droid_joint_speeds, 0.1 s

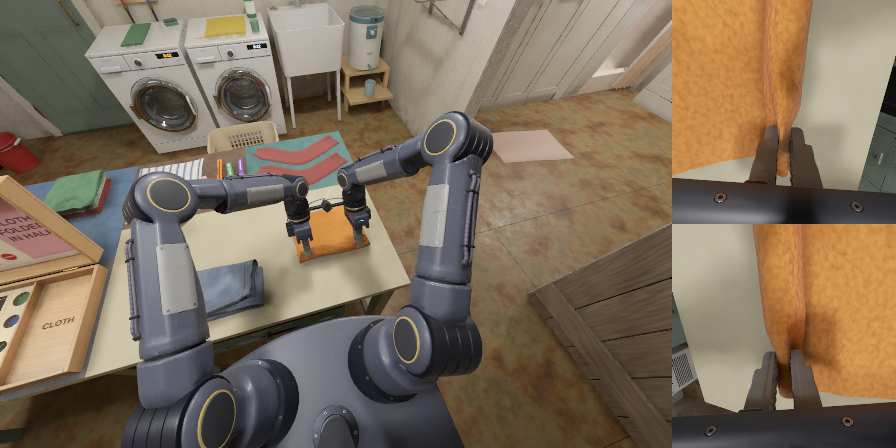R joints 11 52 13 92 -32 67 -66, 417 -207 858, -43 0 -90, 90 0 -43, 12. L joints -9 70 26 77 -31 72 -41, 418 -35 863, -42 -1 -91, -91 1 42, 10. Torso joints 554. Base. Head -16 56. Camera 43 -21 1556, 54 -16 -83, -28 -96 0

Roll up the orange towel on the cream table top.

[-0.05, 0.41, -0.04, -0.66, 0.17, 0.76, -0.17, 0.92, 0.04, 0.43, 0.03, -0.79, 0.27, 0.77, -0.32, 0.93, 0.000, 0.000, 0.000, 0.00, 0.00, 0.00]
